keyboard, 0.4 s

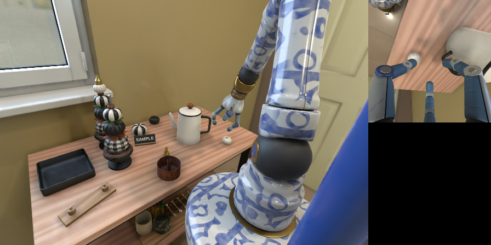R 193 378 720, -20 95 24, -61 -31 73, 61, tips 0 -38 147, 33 19 146, -33 19 146. Base. Camera 1258, 2 47 88, 100 -4 0

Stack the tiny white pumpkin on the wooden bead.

> d39 f49 w3 i1 e2 j1 x1
